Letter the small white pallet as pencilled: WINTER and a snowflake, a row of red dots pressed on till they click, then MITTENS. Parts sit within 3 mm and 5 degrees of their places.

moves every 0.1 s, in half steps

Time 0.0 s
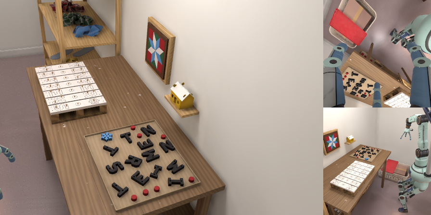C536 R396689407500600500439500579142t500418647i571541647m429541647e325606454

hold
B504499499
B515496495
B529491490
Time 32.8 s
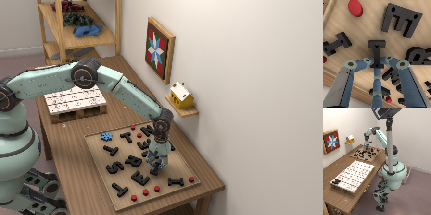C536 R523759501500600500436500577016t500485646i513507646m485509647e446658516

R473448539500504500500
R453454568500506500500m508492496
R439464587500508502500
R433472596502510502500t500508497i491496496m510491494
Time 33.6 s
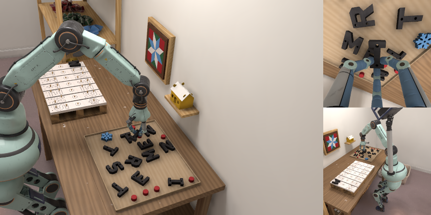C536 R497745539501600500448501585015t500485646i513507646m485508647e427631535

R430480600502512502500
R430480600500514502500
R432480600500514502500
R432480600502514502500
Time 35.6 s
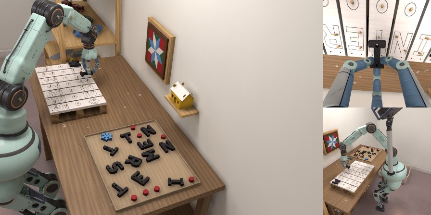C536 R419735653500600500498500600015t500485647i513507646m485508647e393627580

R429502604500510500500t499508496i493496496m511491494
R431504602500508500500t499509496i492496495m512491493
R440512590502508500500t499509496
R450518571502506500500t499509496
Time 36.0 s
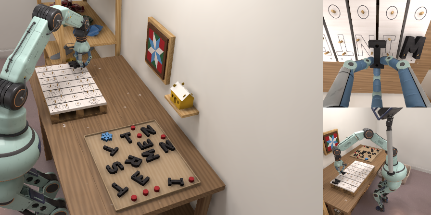C536 R404737674500600499504501600015t500485646i513507646m485508647e388638594

R467522548502504500500t499509496
R484526525t499507497i495497498m509492495
R494518507i496498498m509493495
Rt499507497
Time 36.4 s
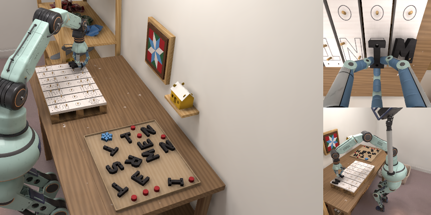C536 R401741679500600500506500600016t500485646i514507646m485508647e386644600

Rt499507497m510492495
Rt499507497
hold
R502504500498502500500
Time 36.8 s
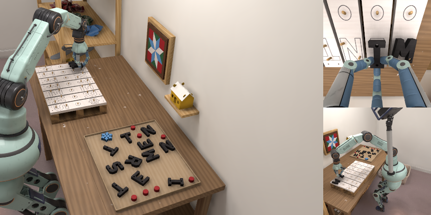C536 R401741679500600500506500600016t500485646i514507646m485508647e386644599

R502508502496502497500
R502510502496500497500
R502510502498500498500
R500510500
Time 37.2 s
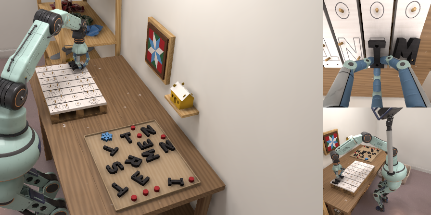C536 R401743679502600498507502600016t500485646i514507646m485508647e386646601

R500510500
R500510500
R500510500
R500510500
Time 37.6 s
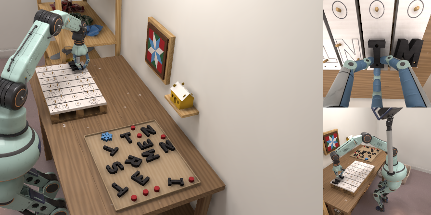C536 R401745679502600498507502600016t500485647i514507646m485508647e386647601

R500508500
R500506500
R500504500
hold
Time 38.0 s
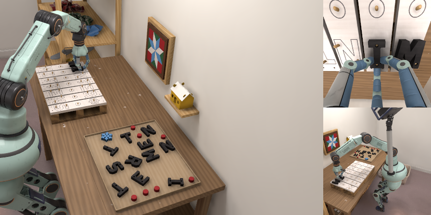C536 R401746679502600498507502600016t500485646i514507646m486508647e386648602

hold
Rt500504498i497499499m506495497
Rt500501500i499500500m501499500
Rt500498500i502501500m498501500
Rt500496500i503502500m497502500
Rt500492500i507504500m493504500
Rt500482499i515509500m486508499
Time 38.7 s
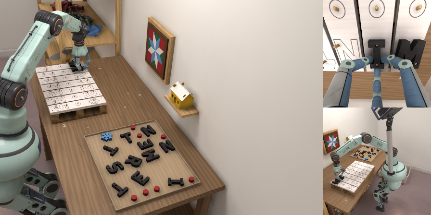C536 R401747679502600498507502600028t500478647i519510646m481511647e386648602

Rt500486500i512508500m489506499
hold
Rt500498500i502502500
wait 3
Ri501501500
Ri501501501
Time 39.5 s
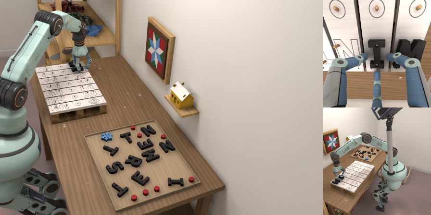C536 R401747679502600498507502600050t500466646i528516646m471516646e386648602

R500496500
R500484500
R502470498
R510458492500502500500
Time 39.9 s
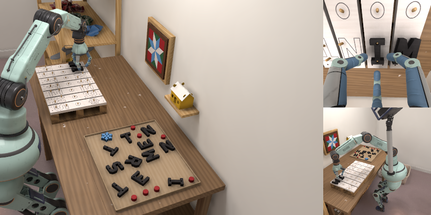C536 R402742678502600498507502600051t500466646i529517647m471516646e386646601

R524456474498506500500i499500499
R546462448500510500500
R564478428500512500500
R577488414500514502500
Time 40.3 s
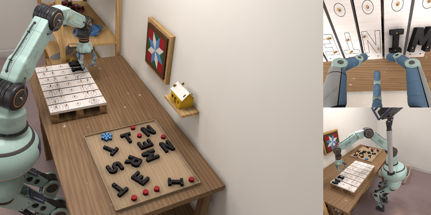C536 R413735666502600498514502599050t500466646i528517646m471516646e389637592

R584496409500516502500
R587500406500516500500
R583502407498518500500
R583500405498520500500
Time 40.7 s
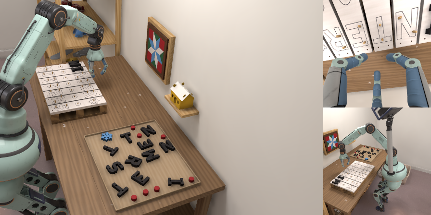C536 R432735645500600498528502596050t500466646i528517646m471516646e397629580

R585500406500520500500
R585500408500520500500
R585502408498522500500
R584502409498522498500
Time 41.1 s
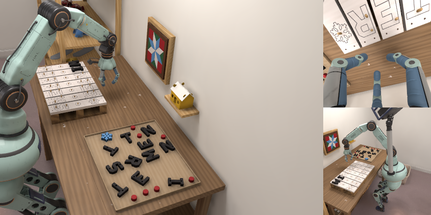C536 R451735624500600498543501590050t500466646i528517646m471516646e403625569

R585502408500522498500
R585504408500522500500
R587510406500524500500
R585516408498524500500
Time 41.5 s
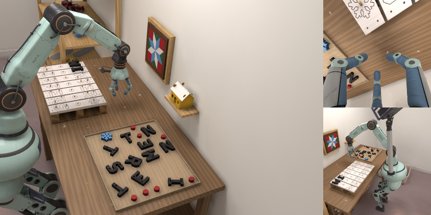C536 R470737603499600499558501581050t500466646i528517646m471516646e411625561

R585518408498522498500
R585520408500522498500
R585522408500522500500
R583524409500522500500
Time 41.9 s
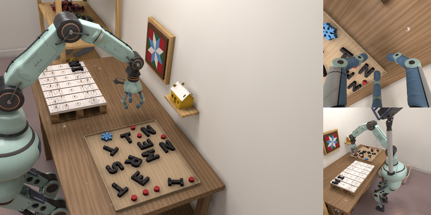C536 R488741582499600500571501570050t500466646i528517646m471516646e421630554

R583522409498522498500
R583522409498520498500
R583522409500518498500
R585524408500518498500
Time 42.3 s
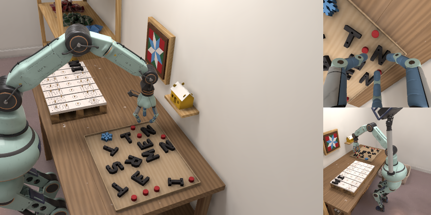C536 R507746562499600500581501559050t500466646i528517646m471516646e432639546

R584524409500518498500
R584524411500516500500
R577526416500514500500
R567530426498512498500
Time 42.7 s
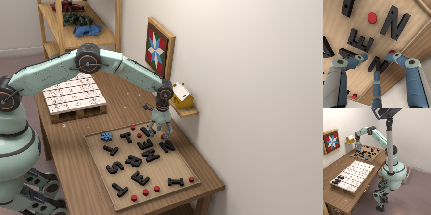C536 R524752542499600500588501548050t500466646i528517646m471516646e444654537

R550530445498508498500
R529526467500506498500
R513520486
hold
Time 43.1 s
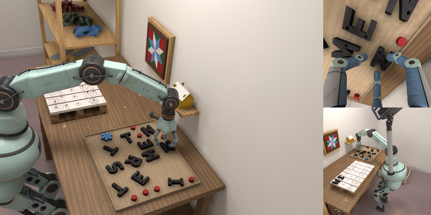C536 R530757536499600501589500545050t500466646i528517646m471516646e449664533

R500504500
R500500500
hold
hold
R500510502t500497500i503501500m497502500
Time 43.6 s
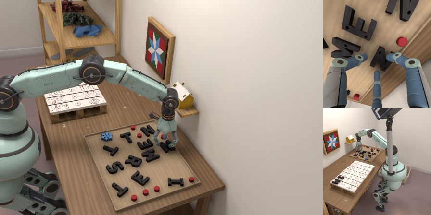C536 R530757536500600500589500545050t500466646i528517646m471516646e449664533

R499522504498500500500
R500526502t500498500m498501500
R500524500
R500520500
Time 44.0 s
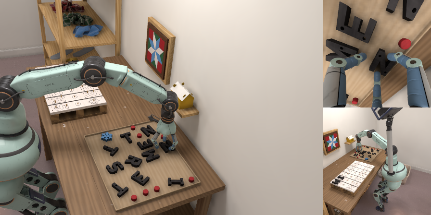C536 R530762536500600499589500545056t500464646i531518646m469518647e449666533

R500514500
R500506500
R500502500
hold
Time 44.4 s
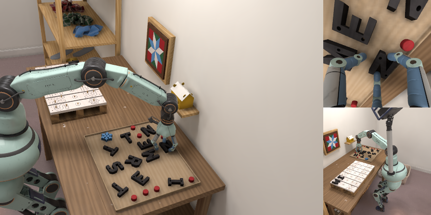C536 R530764536500600500589500545056t500464646i531518646m469518647e450667533

hold
Rt500505500i496498500m504498500
hold
Rm504498500
Rt500504500i496498500m504498500
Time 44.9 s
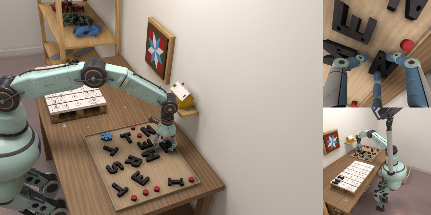C536 R530764536500600500589500545047t500469646i528516646m473516646e450667533

Rt500504500i496498500m504498500
Rt500504500i496498500m504498500
Rt500504500i496498500m504498500
Rt500504500i496498500m504497500
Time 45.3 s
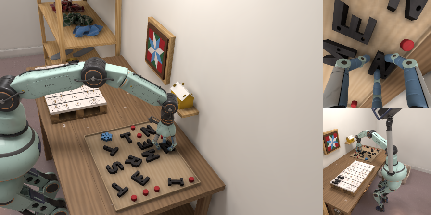C536 R530764536500600500589500545038t500474646i524514647m476514647e450667533

Rt500504500i501500500m504497500
Rt500504500i501501500m505497500
Rt500504500i501501500m505498500
Rt500504501m506498500
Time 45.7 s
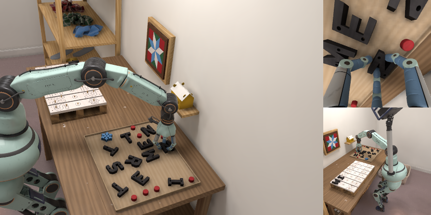C536 R530764536500600500589500545033t500479646i526514647m480511647e450667533

Rt500504501m506497500
Rt500505500m506497499
Rt500506500m507497499
Rt500501499m507497499
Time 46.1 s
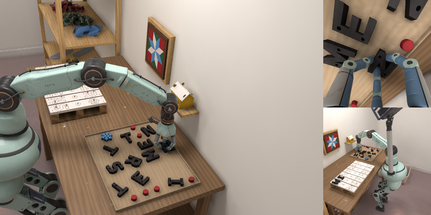C536 R530764536500600500589500545029t500483648i526515647m483510648e450667533

Rm507496499
Rm508495499
Rm508495498
Rm504498498
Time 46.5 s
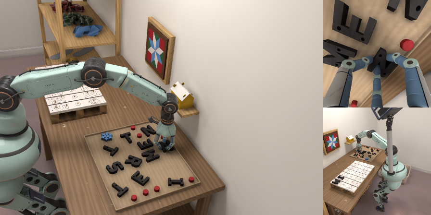C536 R530764536500600500589500545028t500481647i527515647m487507649e450667533

Rt500505498i493496498m507497496
Rt500509497i488494496m511494494
Rt500511495i486492494m514493492
Ri487492495
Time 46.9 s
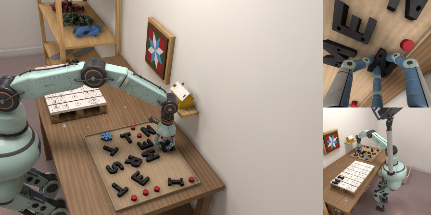C536 R530764536500600500589500545025t500482647i526515647m489507647e450667533

Rm512492493
Rt500509496m511492494
Rm510492494
R500498500
R500488500
R500476502
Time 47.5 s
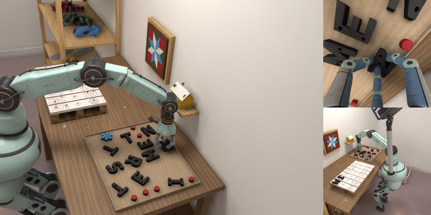C536 R530762536500600500589500545024t500482646i526515647m489507647e450667533

R492460507500496500500
R482448517500492500500
R459446540500488500500i488491495
R436454562500482500500
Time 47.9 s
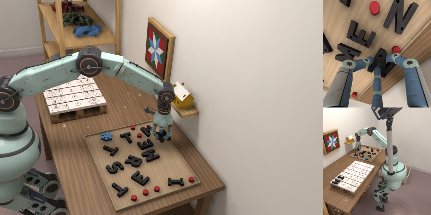C536 R523752543501600500585500552024t500482646i526515647m489507647e445656536

R423464576500476502500
R415470582500474502500
R415474584502472502500
R412474586502470502500
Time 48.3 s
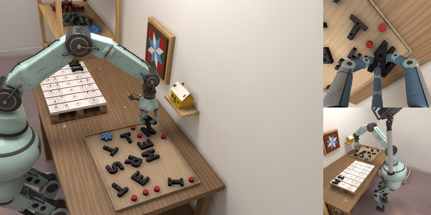C536 R505745561500600500573500568024t500482646i526515647m489507647e433639544

R412476586500468500500
R412476586500466500500i488491495m509491494
R412476586500464502500
R413476584500464502500
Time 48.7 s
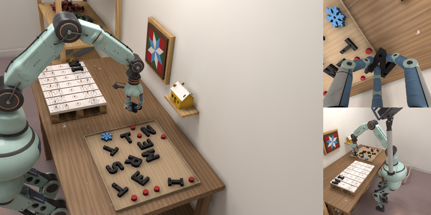C536 R486740580501600499552500585024t500482646i526515647m489507647e420629551

R413478584502464502500
R410478585502464502500m508492495
R412484586500464502500
R412488586500464502500
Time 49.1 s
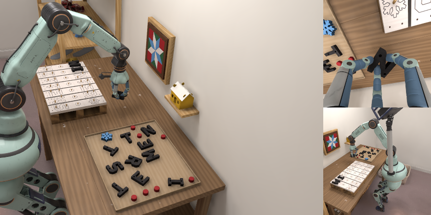C536 R466736599501600499527501596024t500482646i526515647m489507647e410623557

R412492588502462502500
R412496586502464502500
R412500586502464500500
R412500586502466500500
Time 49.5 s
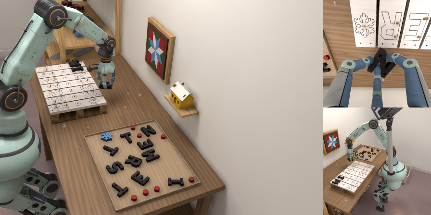C536 R446735619501600500499500600024t500482646i526515647m489507647e402621563

R412500586500466502500
R412500586500466502500
R412502588502468502500t501510496i489490495m507492496
R414500586502472500500
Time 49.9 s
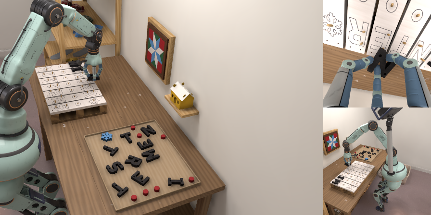C536 R427735638500600499474501597025t500482647i526514647m489507647e396623572

R415502584502474500500
R415506582502476502500
R426514572502480502500
R441522557502484500500
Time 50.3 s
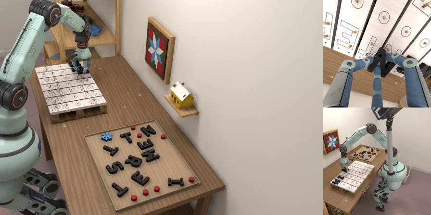C536 R410737655500600500458500591025t500482647i526514647m489507647e390628582

R466524534502490500500
R487522514500494500500t501510496i488491495m506492496
R497512504
hold
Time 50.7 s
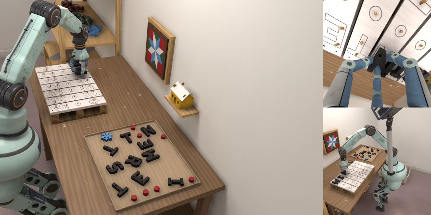C536 R406741658500600500455500589025t500482647i526514647m489507647e389631587

hold
hold
R502502500
R502506500502502502500
R500508500
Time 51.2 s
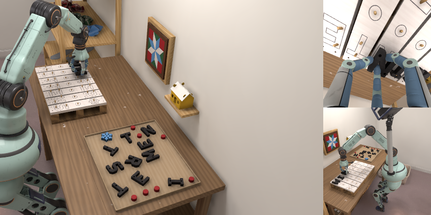C536 R406742658499600500455499590025t500482647i526514647m489507647e389631587

R500510500
R500510500
R500508500
R500508500
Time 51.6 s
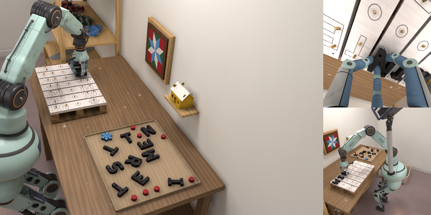C536 R406744658499600500455499590025t500482647i526514647m489507647e389632588

R500510500
R500510500
R500508500
R500508500
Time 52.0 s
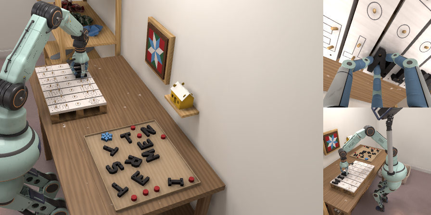C536 R406746658499600500455499590025t500482647i526514647m489507647e390633588

hold
R500502500
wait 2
Rt500505498i494495498m503496498
R503500496t500499500i499500500m501500500
Rt500498500i502501500m498501500
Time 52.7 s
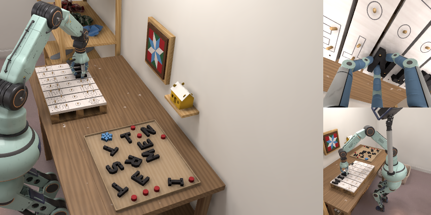C536 R406746658499600500455499590026t500481647i526515647m488507648e390633588

R501502494t500496500i504502500m496502500
R501502494t500489500i509504499m485507499
R501498494t500481500i518510499m473514498
R502488498m472513497
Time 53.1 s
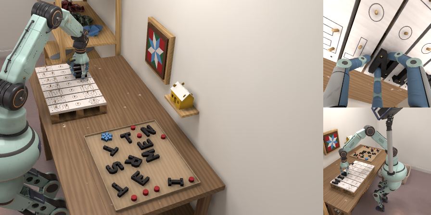C536 R407746657499600500455499590049t500470647i535520647m476514647e390633588

R502474498500502500500i506504500m484508499
R504460491500504500500i496498500m498501500
R509454477500506500500i492496500m504498501
R521460447500510500500i492496500m505498501
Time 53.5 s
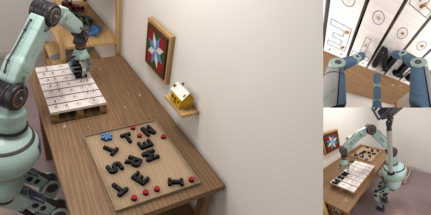C536 R408738655499600501458499591068t500461647i539522646m463521646e389628583

R534474417500516500500
R542486396500520500500
R549494386498522500500
R550500380498524500500
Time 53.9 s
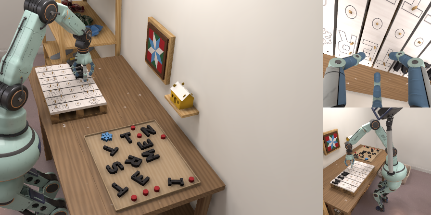C536 R417735633499600501472499596063t500461647i534520647m466520647e391618568

R549502384498526500500
R549502382498528500500
R549502386498530500500
R549502384498532500500
